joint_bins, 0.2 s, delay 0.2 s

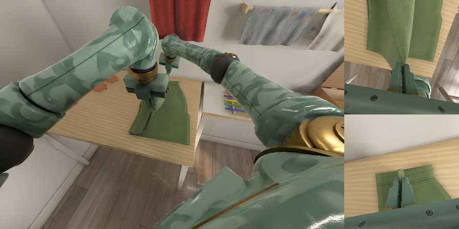R joints 95 33 -78 42 84 -78 79, 758 -419 905, 46 -21 -86, -66 -73 -17, 4. L joints 100 -14 -71 77 127 -132 88, 443 -148 993, 7 -7 -99, -74 -67 0, 4. Torso joints 238. Base. Head -34 49. Camera 175 -45 1269, 54 -37 -75, -57 -82 0

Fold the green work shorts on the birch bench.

128 127 128 127 128 128 128 0 128 128 128 129 128 128 128 0 128 126 127 128 128 128
